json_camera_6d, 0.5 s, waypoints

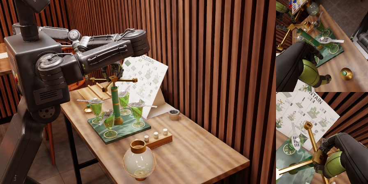R -120 -67 1532, 12 89 43, 86 -31 41, 31, tips 15 23 124, 23 70 125, 6 70 125, -10 43 56, -22 42 50. L -290 -83 1719, 7 90 43, -49 -34 80, 30, tips 15 -16 125, 15 -78 126, 7 -44 74, -10 -40 66, -21 -39 60. Base. Camera 858, -7 -90 -43
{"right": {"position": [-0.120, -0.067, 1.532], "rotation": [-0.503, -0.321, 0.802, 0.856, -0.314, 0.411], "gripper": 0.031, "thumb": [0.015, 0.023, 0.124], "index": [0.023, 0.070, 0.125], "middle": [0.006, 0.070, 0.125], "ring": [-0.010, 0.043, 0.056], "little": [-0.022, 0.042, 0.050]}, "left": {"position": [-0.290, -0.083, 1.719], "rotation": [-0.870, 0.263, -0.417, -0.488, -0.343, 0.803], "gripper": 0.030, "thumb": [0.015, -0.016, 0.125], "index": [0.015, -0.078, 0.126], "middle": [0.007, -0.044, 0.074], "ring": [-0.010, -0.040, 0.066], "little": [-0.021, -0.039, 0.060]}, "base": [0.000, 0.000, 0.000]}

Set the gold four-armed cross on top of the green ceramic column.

{"right": {"position": [-0.118, -0.056, 1.538], "rotation": [-0.503, -0.321, 0.802, 0.856, -0.314, 0.411], "gripper": 0.016, "thumb": [0.016, 0.039, 0.120], "index": [0.022, 0.061, 0.123], "middle": [0.006, 0.063, 0.123], "ring": [-0.010, 0.042, 0.056], "little": [-0.021, 0.042, 0.050]}, "left": {"position": [-0.290, -0.083, 1.719], "rotation": [-0.870, 0.263, -0.417, -0.488, -0.343, 0.802], "gripper": 0.030, "thumb": [0.015, -0.016, 0.125], "index": [0.015, -0.078, 0.126], "middle": [0.007, -0.044, 0.074], "ring": [-0.010, -0.040, 0.065], "little": [-0.021, -0.039, 0.059]}, "base": [0.000, 0.000, 0.000]}
